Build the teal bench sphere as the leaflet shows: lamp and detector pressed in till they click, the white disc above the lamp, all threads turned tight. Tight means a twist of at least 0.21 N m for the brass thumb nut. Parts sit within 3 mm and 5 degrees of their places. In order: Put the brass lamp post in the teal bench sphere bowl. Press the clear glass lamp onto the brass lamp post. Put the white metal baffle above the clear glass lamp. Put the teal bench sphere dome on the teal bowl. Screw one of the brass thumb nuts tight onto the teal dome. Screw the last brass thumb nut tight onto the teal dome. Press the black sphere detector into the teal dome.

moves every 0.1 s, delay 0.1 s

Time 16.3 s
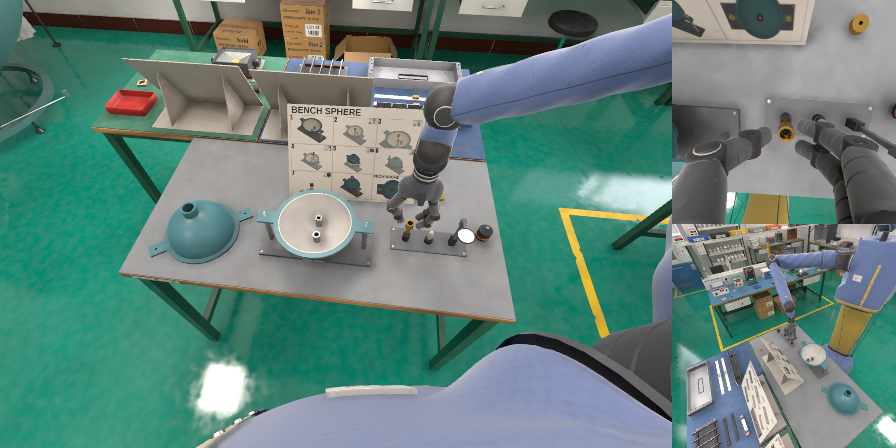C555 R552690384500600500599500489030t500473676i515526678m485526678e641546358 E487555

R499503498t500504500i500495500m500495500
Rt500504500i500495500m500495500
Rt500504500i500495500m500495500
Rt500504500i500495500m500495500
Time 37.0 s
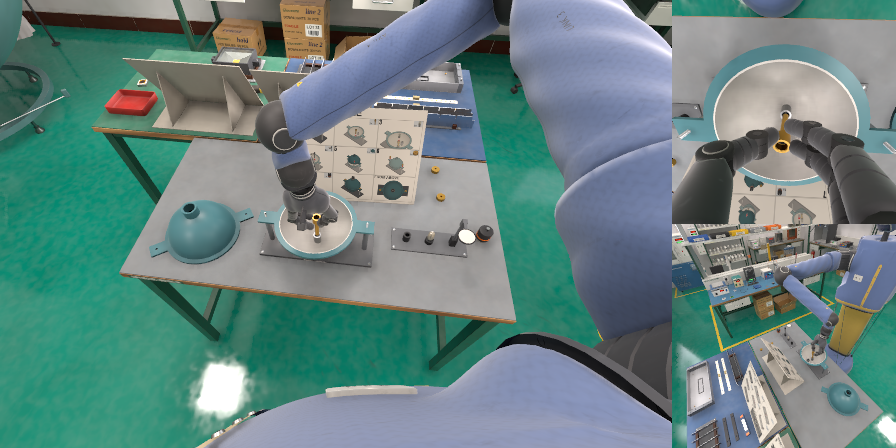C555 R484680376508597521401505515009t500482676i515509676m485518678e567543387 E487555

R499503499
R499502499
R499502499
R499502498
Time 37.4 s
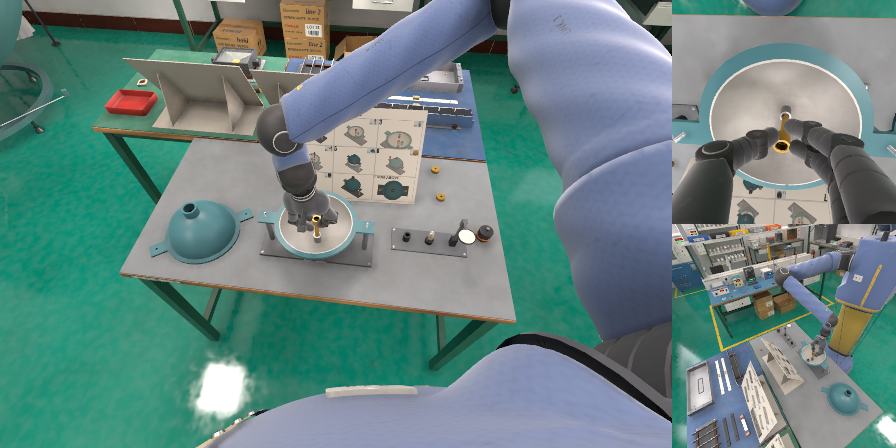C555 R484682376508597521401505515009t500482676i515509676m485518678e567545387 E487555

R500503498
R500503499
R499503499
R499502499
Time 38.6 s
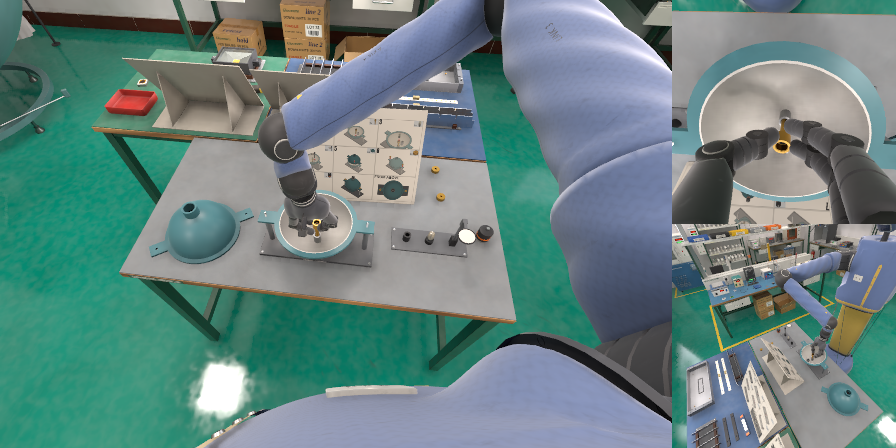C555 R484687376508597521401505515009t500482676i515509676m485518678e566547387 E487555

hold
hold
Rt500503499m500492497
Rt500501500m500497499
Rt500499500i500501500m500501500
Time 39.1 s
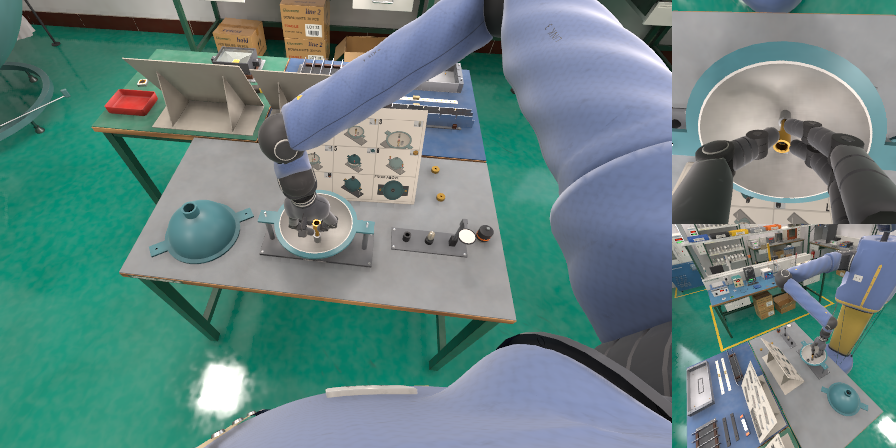C555 R484687375508597521401505515009t500482676i515509676m485518678e566548387 E487555

Rt500498500i500503500m500502500
Rt500497500i500504500m500503500
Rt500496500i500505500m500504500
Rt500489500i500515502m500510500
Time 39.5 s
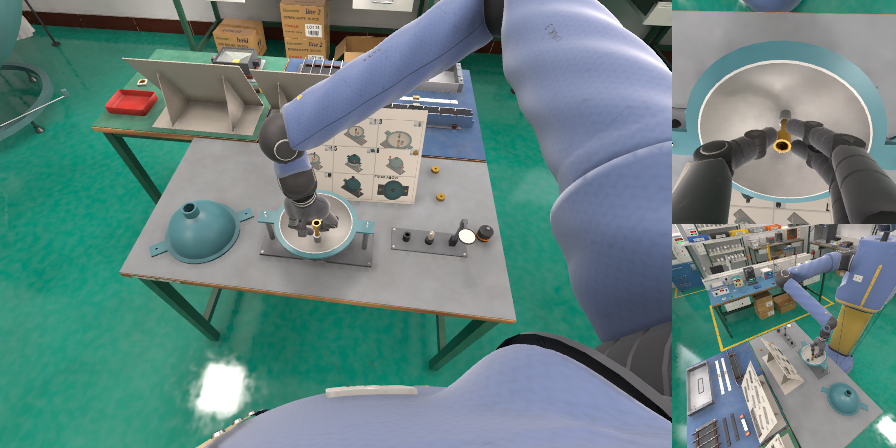C555 R484687376508597521401505515013t500480676i515511676m485520678e566548387 E487555

Rt500491500i500515502m500508500
Rm500505500
Ri500506501
hold
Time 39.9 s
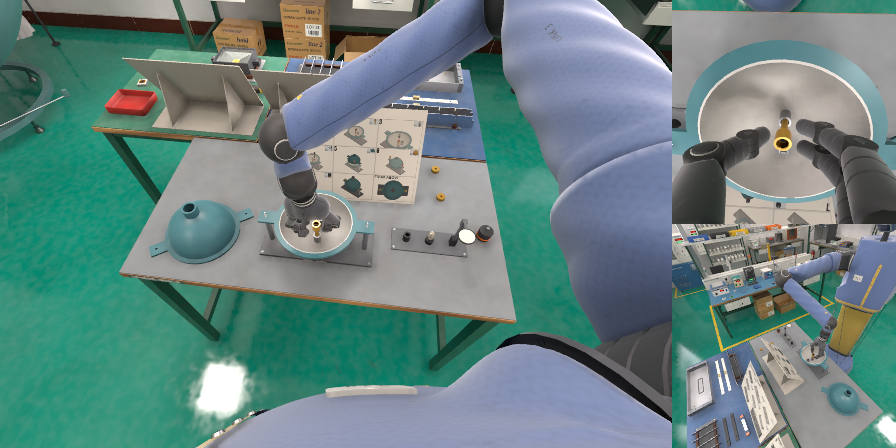C555 R484687376508597521401505515034t500470676i515526677m485529678e566548387 E487555

hold
Ri500501500
R499493497
R498483495i500501500
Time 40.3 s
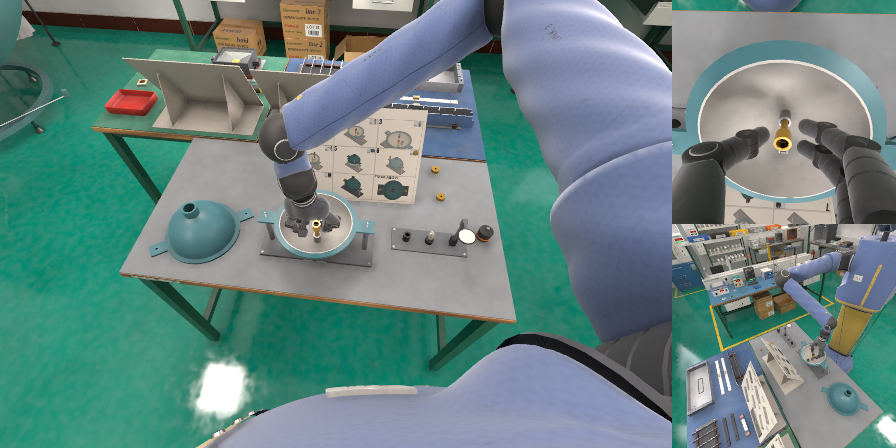C555 R484687375508597521401505515036t500470676i515528678m485529678e566548387 E487555

R501473493504498501500t500505500i500495500m500495500
R508467492509495503500i500495500
R519466492514493504500i500495500m500495500e519477497
R532469494516493504500i500498500e529478495
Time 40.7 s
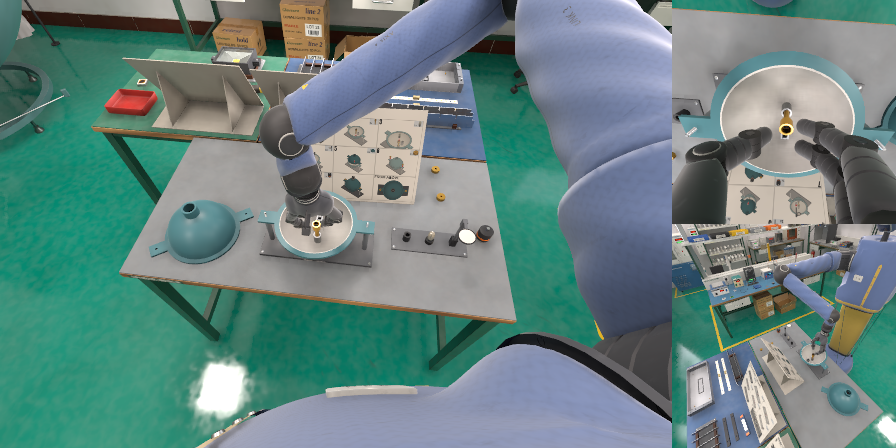C555 R487675373504595530401501510028t500474676i515525678m485525678e569541386 E487555

R542475497516492504500t500505499i500496499m500496499e539487493
R550481499516492503500t500501500i500499500m500499500e552496490
R549486500514493502500e557502487
R545492501510494501500e558499484
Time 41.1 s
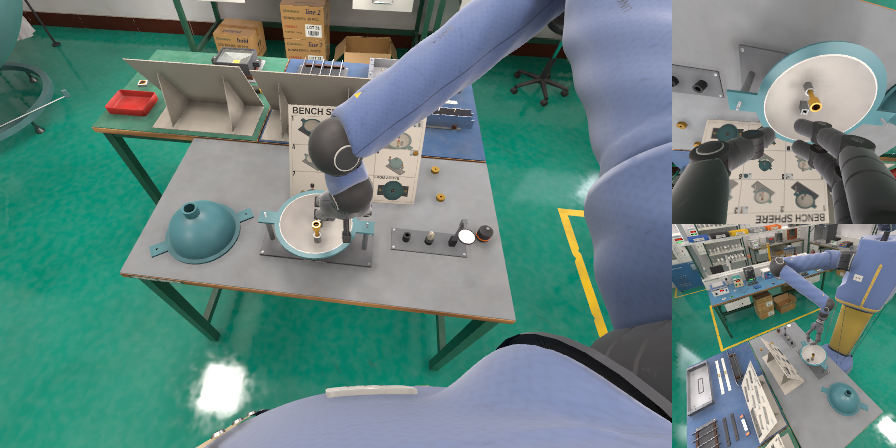C555 R505666374493586551400494498023t500477676i515522678m485522678e584535384 E487555

R541495502508494499500m500501500e563501479
R535496502505495499500e570509475
R531498501503496499500e576515467
R530499501502496499500e578515460
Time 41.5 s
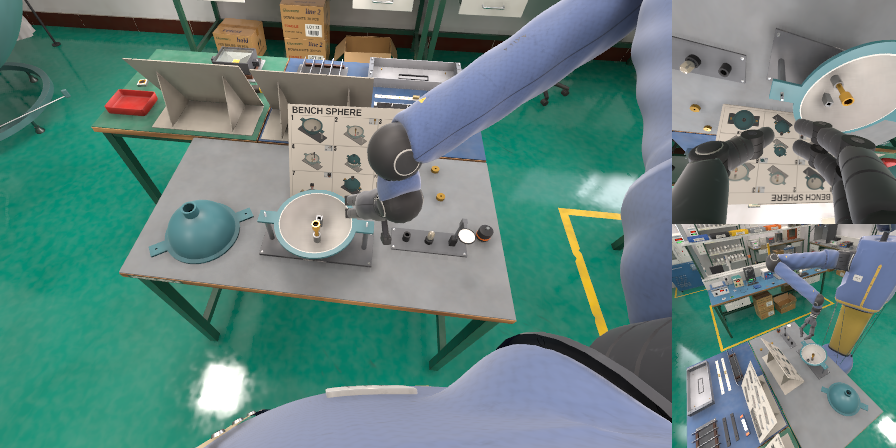C555 R522663375489581558401494489024t500476676i515522678m485523678e609534376 E487555

R530500502501496498500
R530501502498496498500
R530503502496495498500
R532503502496495497500e563511446
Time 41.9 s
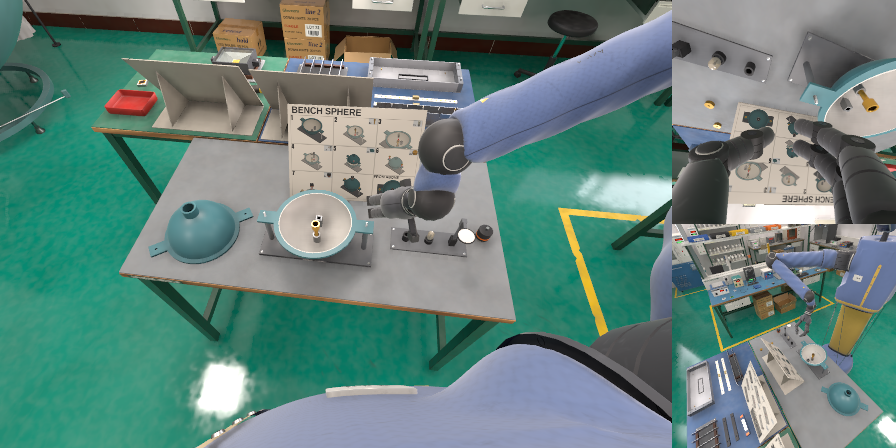C555 R535664377488582557401498483024t500476676i515522678m485523678e637539361 E487555

R538506504492494496500e556504446
R544511506488493495500e555511443
R545516507485493494500e544518452
R541518506483494494500e524511471
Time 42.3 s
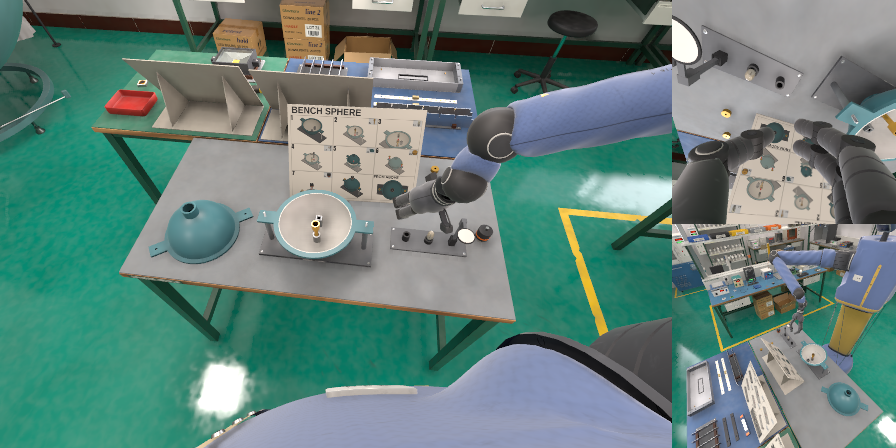C555 R553669379490589544403501474024t500476676i515522678m485523678e660543340 E487555

R535521506482494494500e508500491
R528524506483494494500e498500504
R520526505484495494500e491508512
R515527503484496495500e488512517
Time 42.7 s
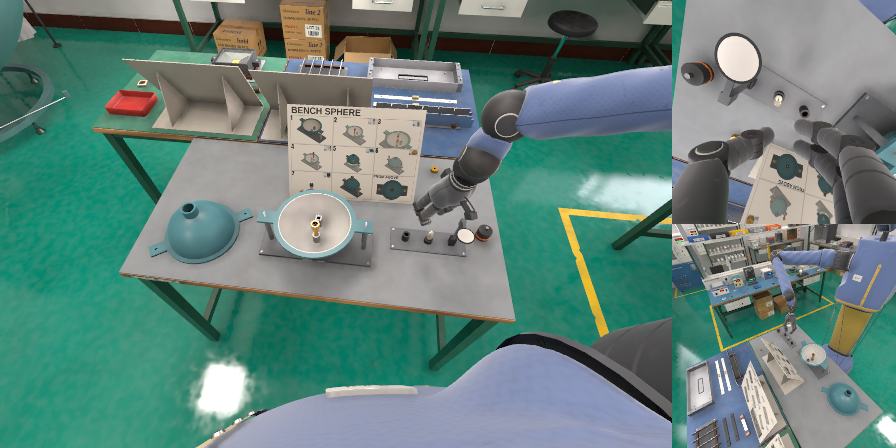C555 R567680382495598519406502465024t500476676i515522678m485523678e665545334 E487555

R509523502487496496500e485510518
R504518501490497497500
R500512500494498498500
R499510499
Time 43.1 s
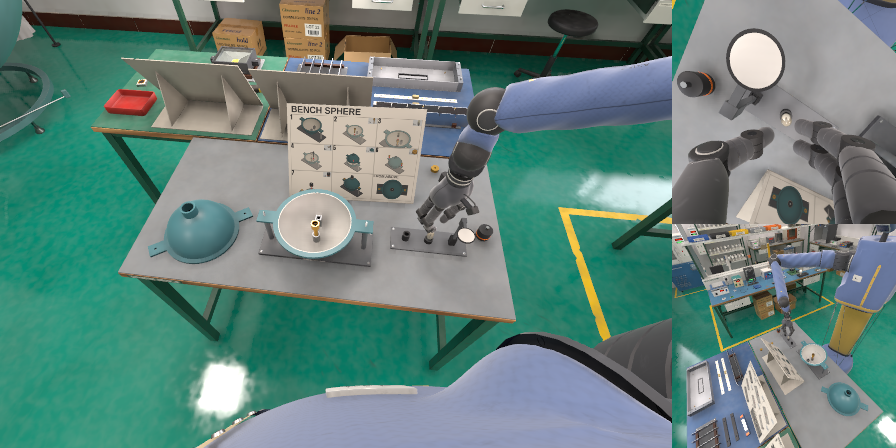C555 R571689382499600501408499460024t500476676i515522678m485523678e659549341 E487555

R499507499500500499500
R500503499
R499501499
hold
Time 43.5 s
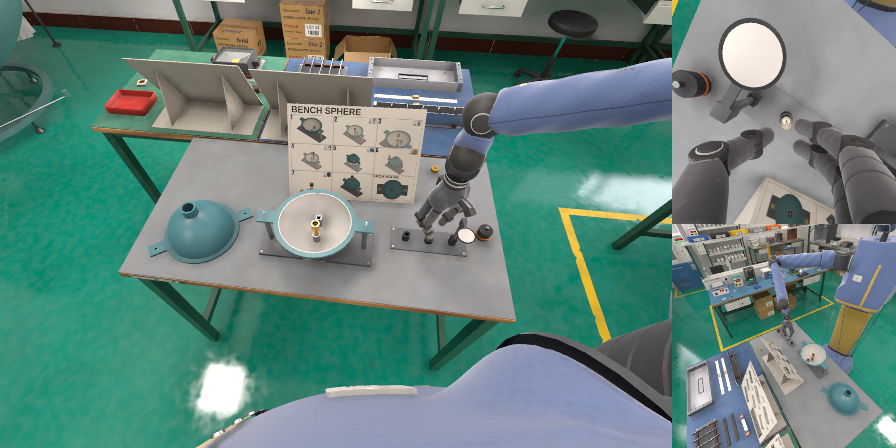C555 R571692382500600500408500460024t500476676i515522678m485523678e657550343 E487555

hold
hold
R499508497
R499517496
R499517497
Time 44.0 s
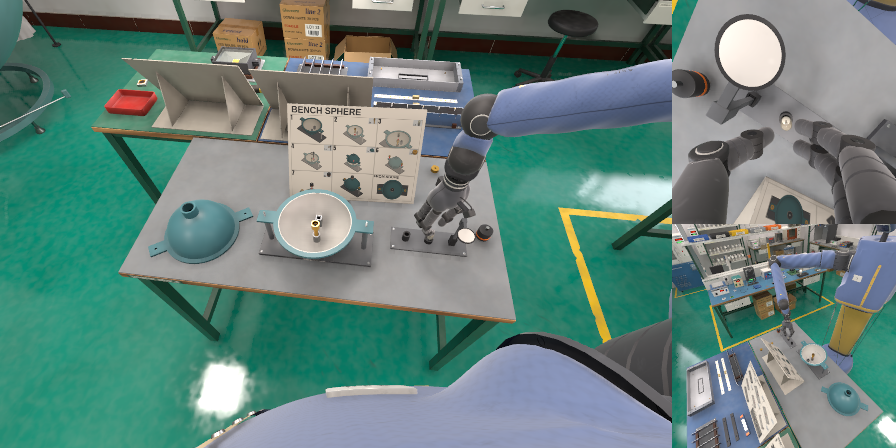C555 R571694382500600500408500460024t500476676i515522678m485523678e656551344 E487555

R499513498
R499510499
R499509499t500503500i500496500m500496500
R500506498t500504500m500495500
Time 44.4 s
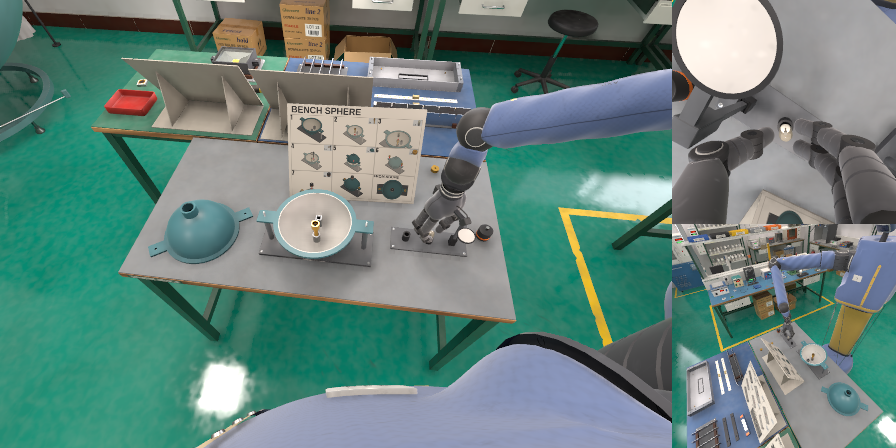C555 R571701381500600500408500460024t500476676i515522678m485523678e655555345 E487555

R500502498t500504500i500495500
R499499499t500504500i500495500m500495500
Rt500504500i500495500m500495500
Rt500504500i500495500m500495500
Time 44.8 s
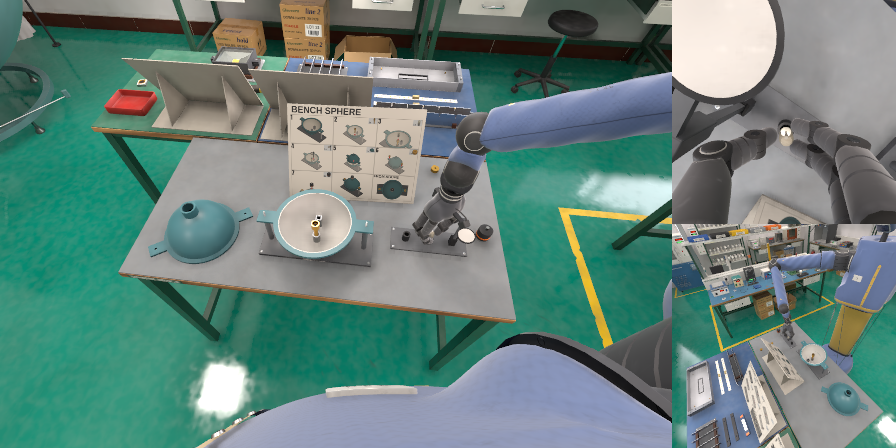C555 R571703381500600500408500460015t500480676i515517678m485518678e655556345 E487555

Rt500504500i500495500m500495500
Rt500499500i500495500m500499500
Rt500502499i500499499m500499499
Rt500505498i500498498m500497498
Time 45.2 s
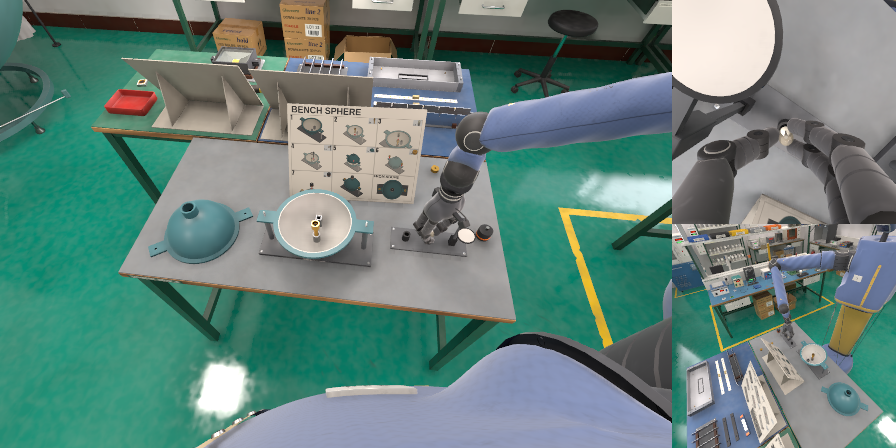C555 R571703381500600500408500460009t500483677i515513679m485514678e655556345 E487555

Rt500508497i500497498m500496498
Rt500505498i500497499m500497499
Rm500497499
Ri500496499
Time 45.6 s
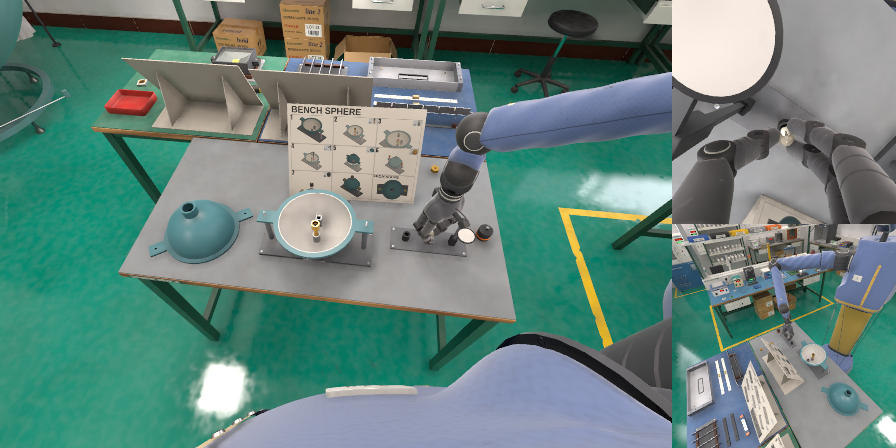C555 R571703381500600500408500460007t500484676i515513678m485514678e655556345 E487555

Rm500496499
R499497499t500505499
R499488499i500496498e501493499
R499476498500501500500t500505498
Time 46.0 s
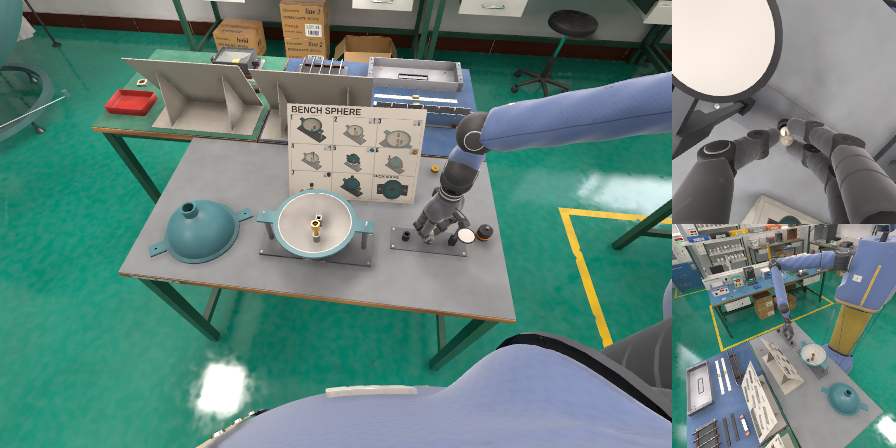C555 R571703381500600500408500460007t500484676i515513678m485514678e655556345 E487555

R495464498500502500500t500506497i500495498m500495498
R489457498500503500500
R479454499499504500500t500507498i500494498m500494498e497483505
R470457498499505500500
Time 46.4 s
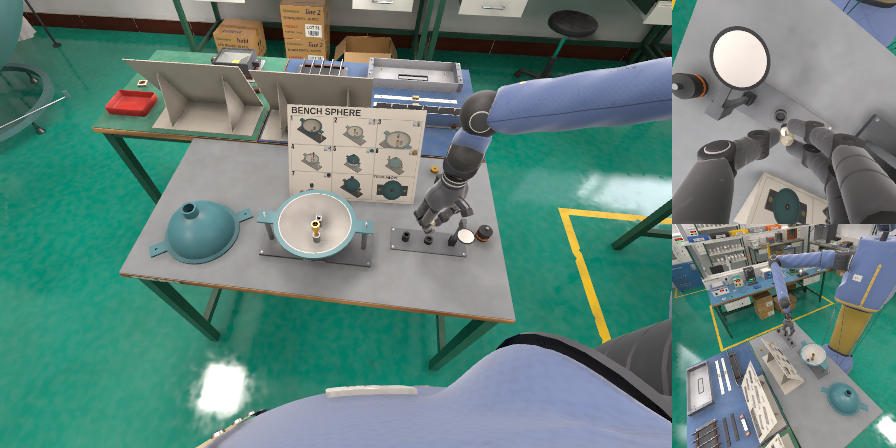C555 R568688381499600501407499463006t500484676i515513678m485514678e657550343 E487555

R461461499499505500500
R456468498499504500500e475486524
R453473499499504500500e470487527
R451477498499504501500e467491527
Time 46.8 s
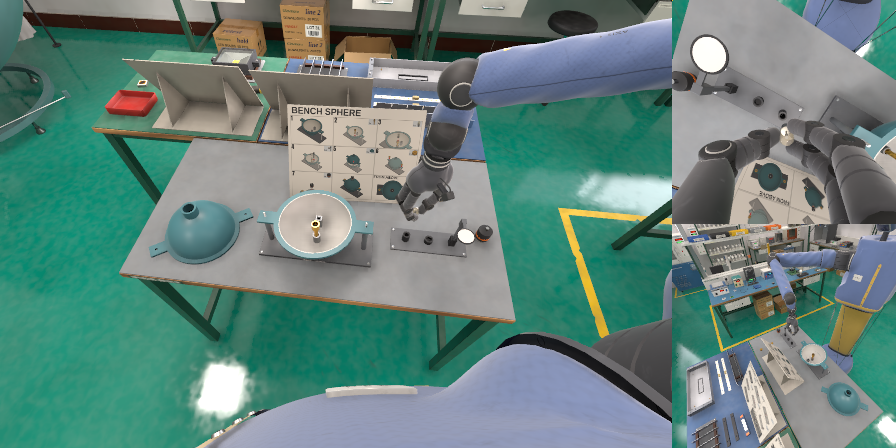C555 R551672381499600500405499470006t500484676i515513678m485513678e649544351 E487555

R449482498500504501500e466493527
R449485497500504501500
R447489497499504501500
R447491498499504501500e457498526
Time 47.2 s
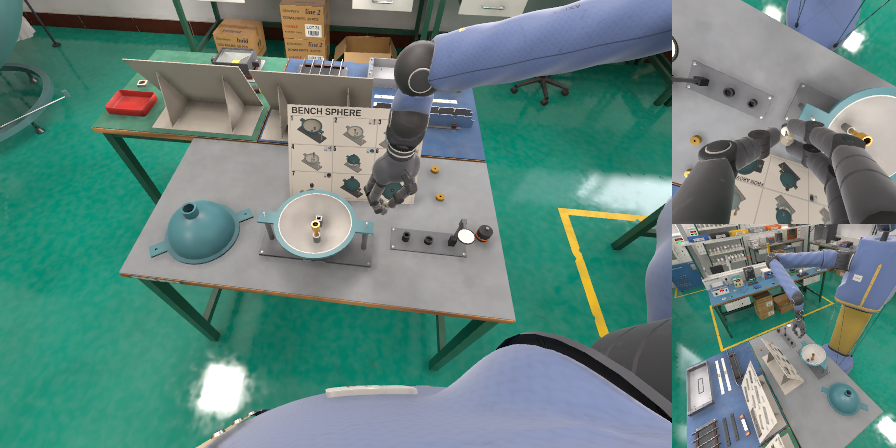C555 R530665380497600500403498476006t500484676i515513678m485513678e633540363 E487555

R446494498500504501500
R446497498500505501500
R448501497500504501500
R448503498500504501500e455506519
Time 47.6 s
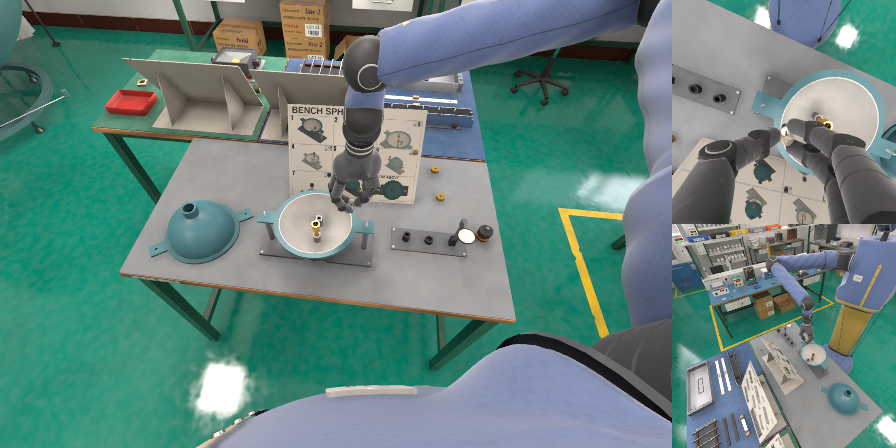C555 R507664379497600499402497482006t500484676i515513678m485513678e614539374 E487555

R454507498500504501500e460508515
R459511498500503501500e465511513
R472514498500503501500e478513508
R483515499
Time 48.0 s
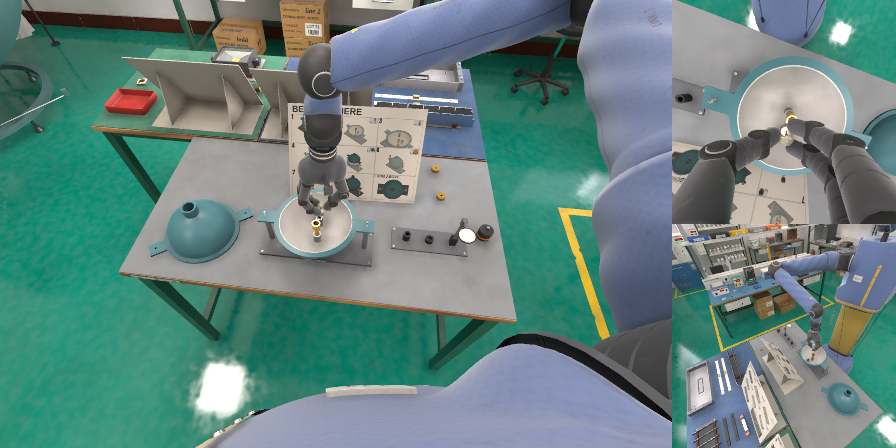C555 R488668379496600499401496487006t500485676i515513678m485513678e595543381 E487555

R494516497
R498509499
R500506499
R499503499
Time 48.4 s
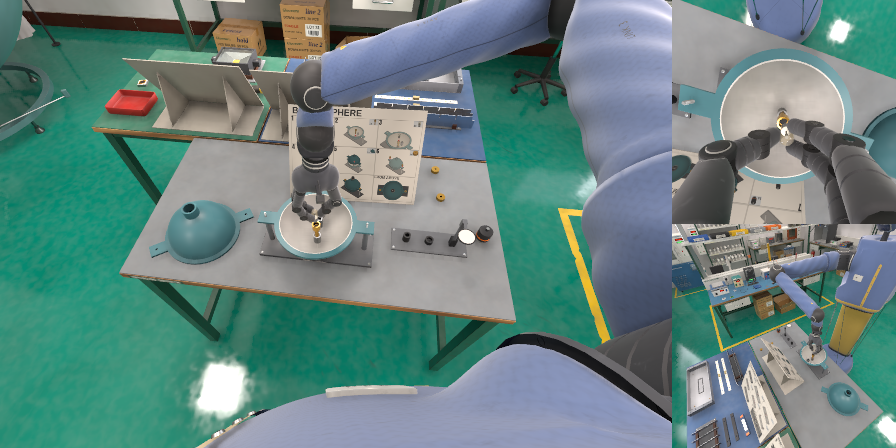C555 R486675379496600499401496489006t500485676i515513678m485513678e590547383 E487555

R499501499
hold
hold
hold
R500502498
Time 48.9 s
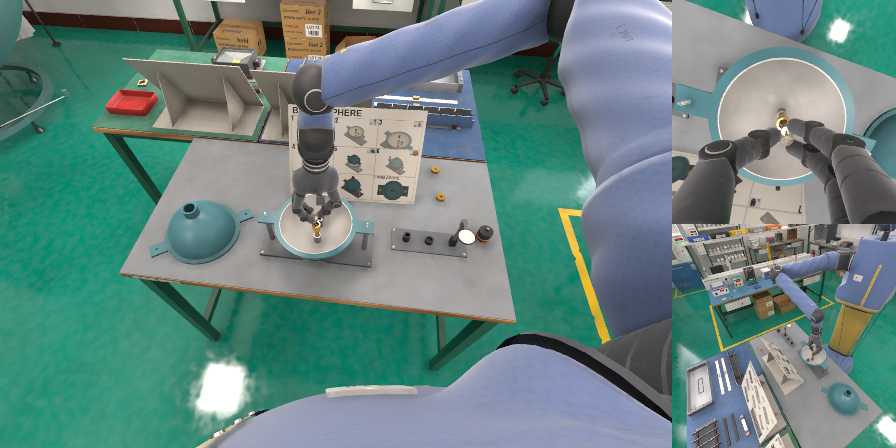C555 R486675379495600499401495489006t500485676i515513678m485513678e590548383 E487555

R501505497500500499500
R501506497
R499505498
R499506498
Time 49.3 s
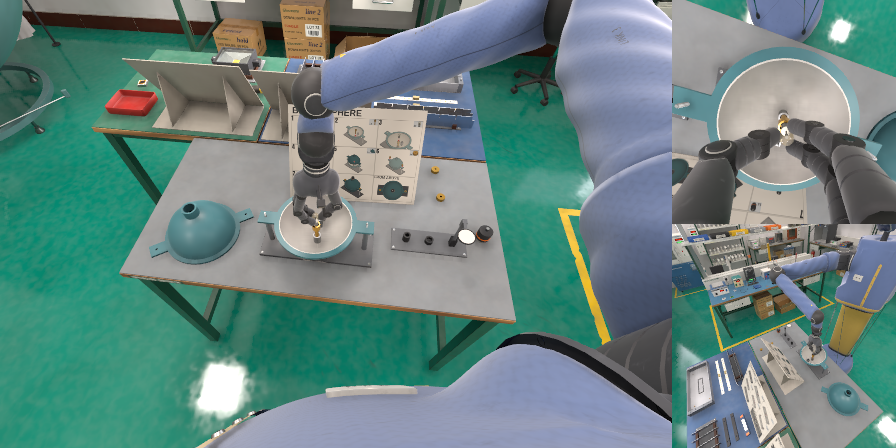C555 R486678378496600499401496489006t500485676i515513678m485513678e589549383 E487555

R500506499501500499500
R500505499
R499504499
hold
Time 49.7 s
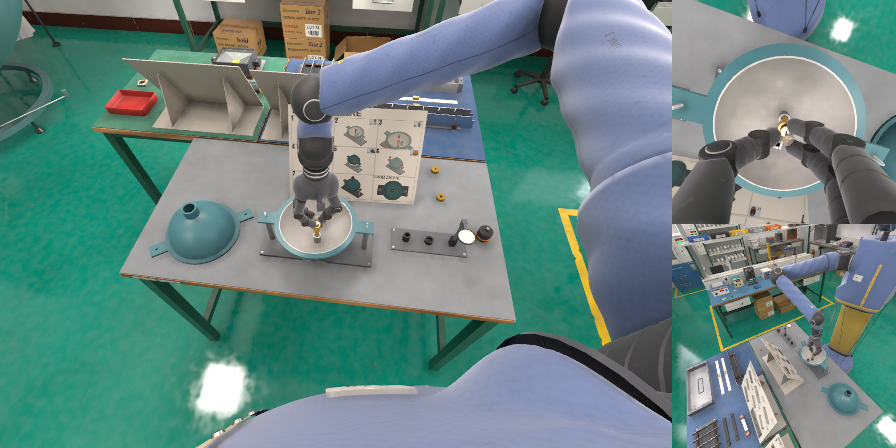C555 R486681378497600500401497489006t500485676i515513678m485513678e588551383 E487555

R499500498
R499500498
hold
hold
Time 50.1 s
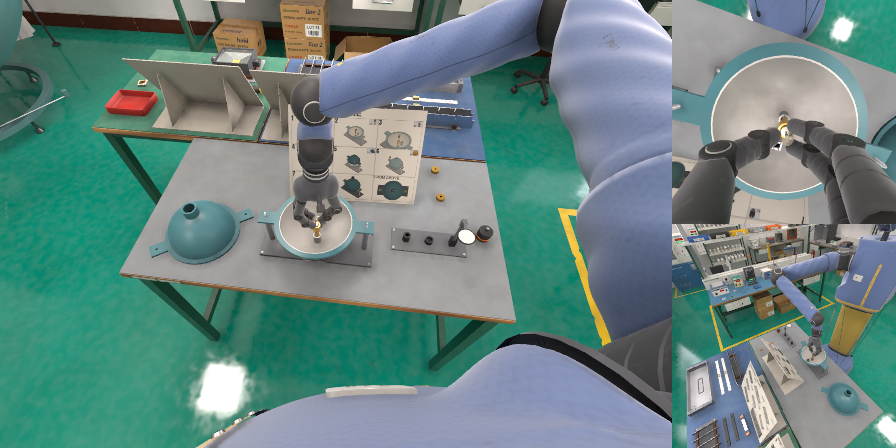C555 R486681378497600500401497489006t500485676i515513678m485513678e588552383 E487555

R499501499t500509496i500492497m500494498
R499503499t500514494i500489496m500490496
R500504499t500515493i500487495m500488495
R500505499
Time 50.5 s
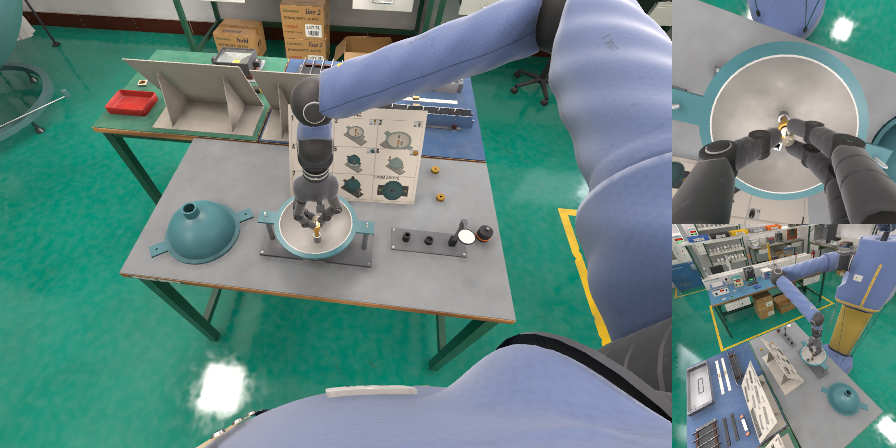C555 R486682378497600500401497489005t500486676i515513678m485513677e588552383 E487555

R500505498
R499505498
hold
hold
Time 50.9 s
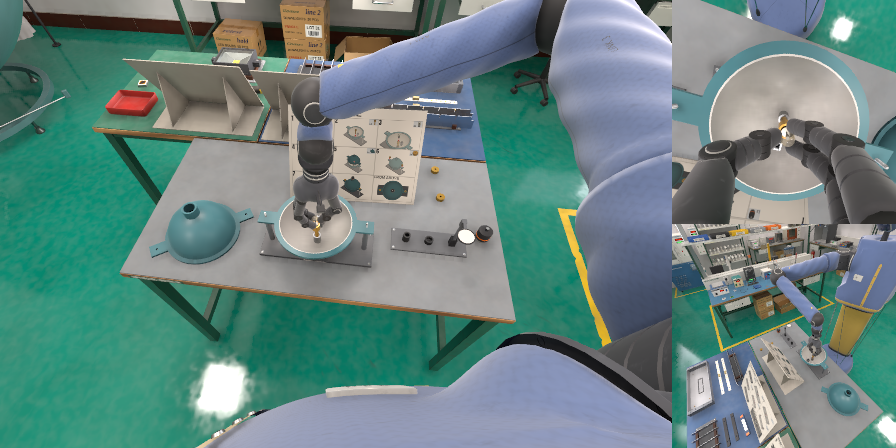C555 R486682379497600500401497489004t500486675i515512677m485513677e588553384 E487555

R500501498e501499500
R500499498
R499497498
R499496498
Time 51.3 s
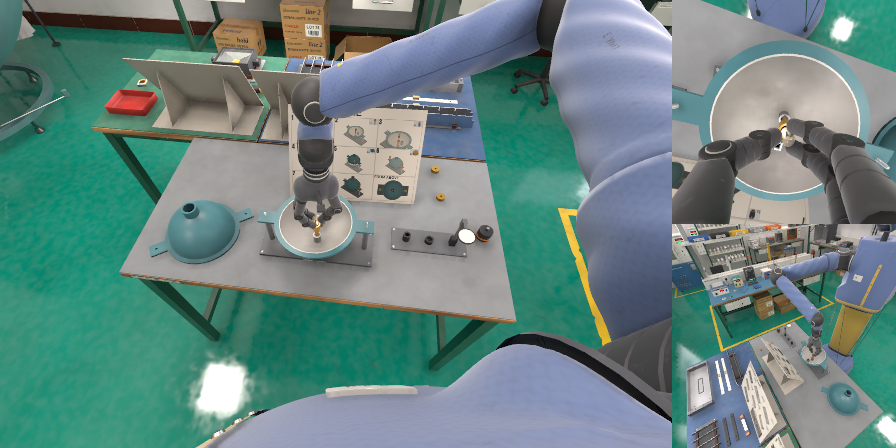C555 R486682378497600500401497489004t500486675i515512678m485513677e588551383 E487555

R499496498
R499496498
hold
hold
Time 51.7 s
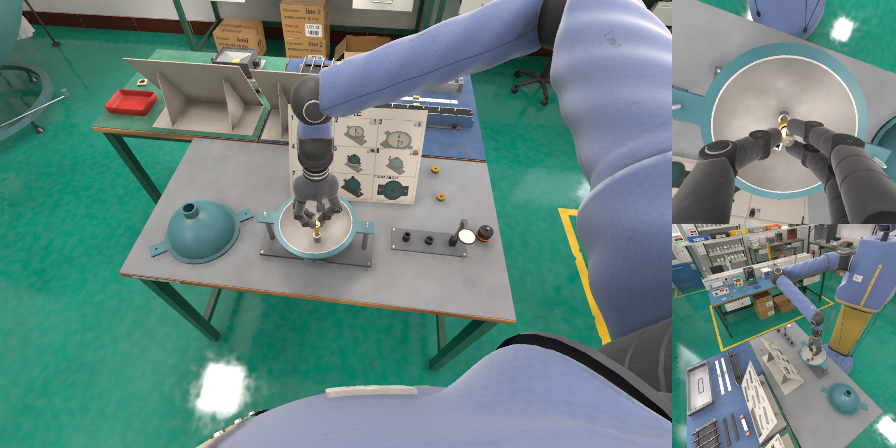C555 R486681378497600500401497489004t500486675i515512678m485513677e588551383 E487555

hold
R500499499
R500500499
R499501499
R499502499
hold
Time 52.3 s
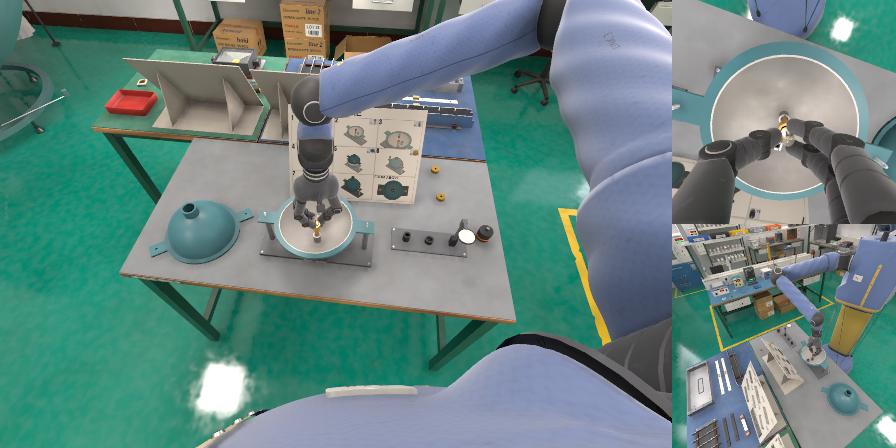C555 R486682378497600500401497489004t500486675i515512678m485513677e588551383 E487555

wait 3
Rt500510496i500490496m500491497
Rt500503499i500497499m500497499
Rt500499500i500501500m500501500
Rt500498500i500502500m500502500
Rt500497500i500503500m500503500
Rt500496500i500504500m500504500
Rt500494500i500508500m500507500
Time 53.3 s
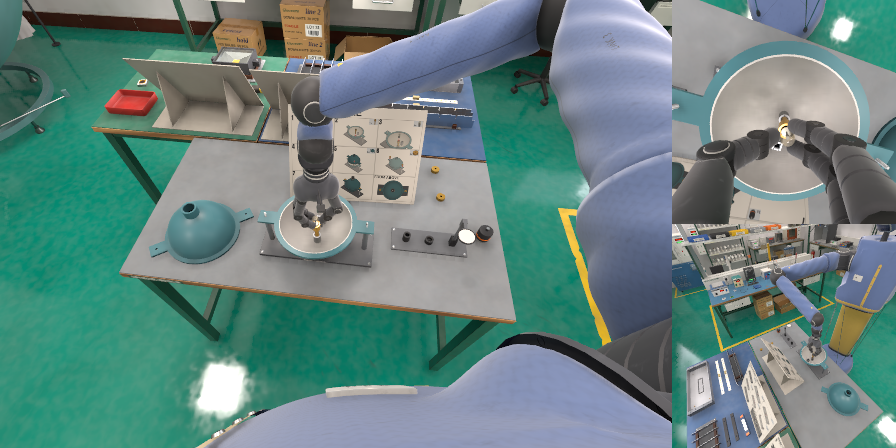C555 R486682378497600500401497489009t500483676i515514678m485515677e588552383 E487555

Ri500508500m500507500
Rt500497500i500504500m500504500
Rt500499501m500501501
hold
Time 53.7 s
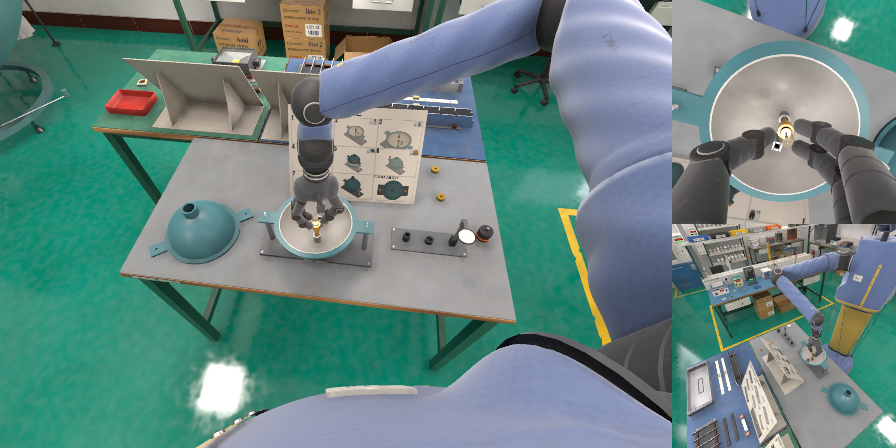C555 R486682378497600500401497489022t500477677i515522678m485522678e588552383 E487555

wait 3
R499487498
R500477498
R503475499502495501500
R506479498504489501500i500499500e511482497
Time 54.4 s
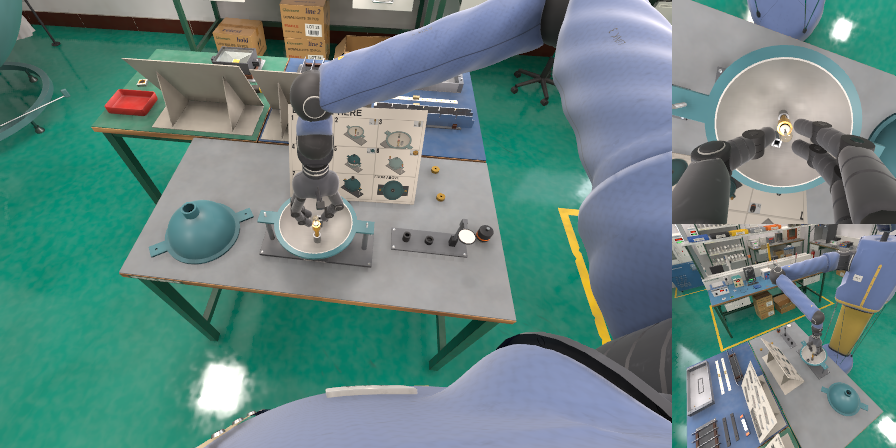C555 R486677378497600500401497489022t500477677i515522678m485522678e589549383 E487555

R510481498506485501500e516483495
R514483497507483501500e522487493
R519486497507482500500
R520485499508482500500
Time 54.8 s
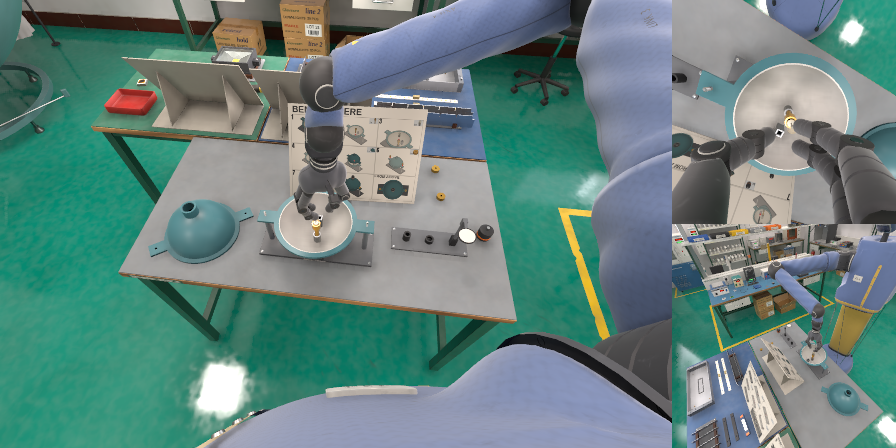C555 R491669378494600507405497468021t500477677i515521678m485522678e596541381 E487555

R521491497508483499500
R521492497507483499500
R521492498507483499500
R521493498507483498500e528495488
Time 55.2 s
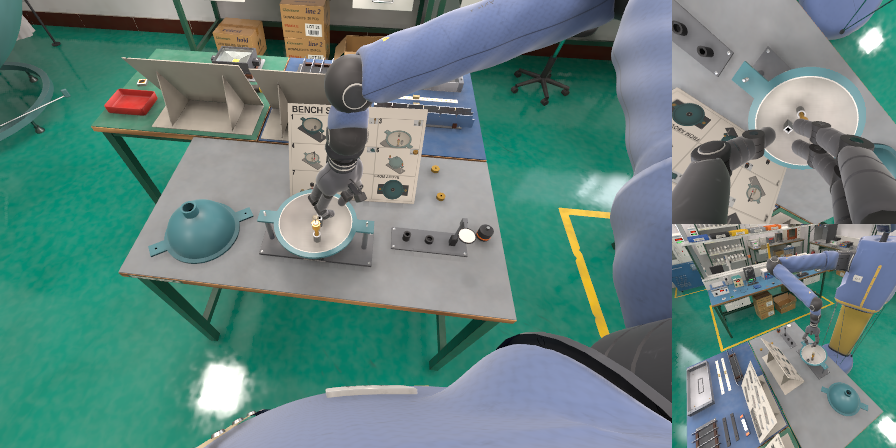C555 R500664378491598516417502444021t500477677i515521678m485522678e606538377 E487555

R522494498507483498500e527496487
R523494498507482497500e530497485
R523495497507482497500
R523494498507483497500
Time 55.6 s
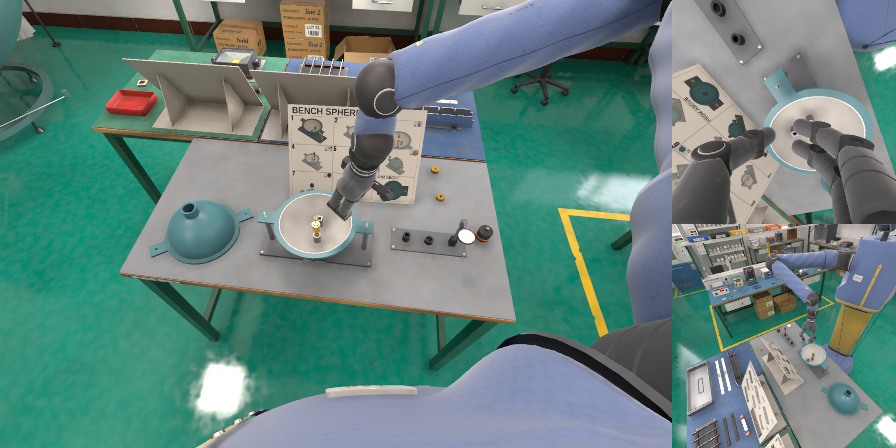C555 R510663378489597523435511425021t500477677i515521678m485522678e618536372 E487555

R523496497506483496500
R523496498506483495500
R523496498506482495500e532502479
R523496498505483495500e533501477
